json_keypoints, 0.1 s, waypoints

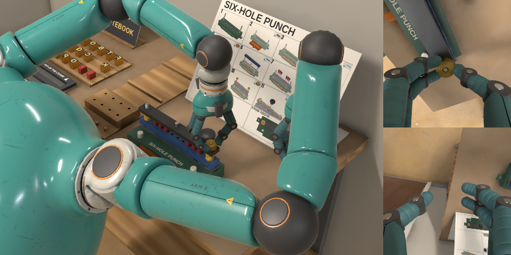R 382 -413 213, 0 0 -100, -25 97 0, 40, tips 0 -29 146, 12 28 146, -12 28 146. L 378 -184 113, 1 0 -100, 89 -46 1, 15, tips 0 16 144, 12 -15 146, -12 -16 146. Base. Camera -308 -796 909, 55 54 -64, 71 -71 1
{"right": {"points": [381.6, -413.1, 332.6, 389.3, -442.1, 212.6, 374.1, -384.0, 212.6], "thumb": [0.0, -29.0, 145.6], "index": [11.5, 28.2, 146.5], "middle": [-11.5, 28.2, 146.5]}, "left": {"points": [376.9, -183.6, 232.6, 393.0, -192.0, 112.7, 362.2, -176.2, 112.5], "thumb": [0.0, 16.1, 144.3], "index": [11.5, -15.4, 145.7], "middle": [-11.5, -15.9, 146.1]}, "base": [0.0, 0.0, 0.000]}

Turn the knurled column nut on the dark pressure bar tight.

{"right": {"points": [381.4, -412.6, 333.6, 389.0, -441.8, 213.6, 374.4, -383.3, 213.6], "thumb": [0.0, -29.3, 145.7], "index": [11.5, 28.4, 146.8], "middle": [-11.5, 28.4, 146.7]}, "left": {"points": [375.4, -184.6, 233.5, 379.7, -194.8, 113.6, 371.7, -175.8, 113.5], "thumb": [0.0, -10.1, 130.3], "index": [11.5, 4.4, 136.8], "middle": [-11.5, 5.8, 136.9]}, "base": [-0.6, 0.0, 0.000]}
